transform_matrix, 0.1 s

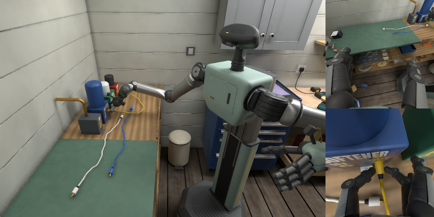R 570 -671 58, 43 -40 -81, -55 -83 12, 18, tips 0 -18 143, 23 78 146, 0 17 146, -23 78 145. L 324 442 398, 70 -51 -50, -64 -75 -14, 126, tips 0 76 145, 23 -74 147, 0 -74 147, -23 -74 147. Base. Camera 818 657 840, -40 -76 -51, -89 46 1
right matrix: 0.716 -0.549 0.431 0.570 -0.393 -0.827 -0.401 -0.671 0.577 0.118 -0.808 0.058; gripper: 0.018; thumb: 0.000 -0.018 0.143; index: 0.023 0.078 0.146; middle: 0.000 0.017 0.146; ring: -0.023 0.078 0.145
left matrix: 0.304 -0.645 0.701 0.324 -0.419 -0.752 -0.509 0.442 0.856 -0.139 -0.499 0.398; gripper: 0.126; thumb: 0.000 0.076 0.145; index: 0.023 -0.074 0.147; middle: 0.000 -0.074 0.147; ring: -0.023 -0.074 0.147
base: 0.000 0.000 0.000

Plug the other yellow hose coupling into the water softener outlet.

right matrix: 0.714 -0.550 0.433 0.571 -0.393 -0.827 -0.402 -0.671 0.580 0.117 -0.806 0.058; gripper: 0.017; thumb: 0.000 -0.019 0.143; index: 0.023 0.078 0.145; ring: -0.023 0.077 0.145
left matrix: 0.303 -0.644 0.702 0.323 -0.419 -0.752 -0.509 0.443 0.856 -0.140 -0.497 0.398
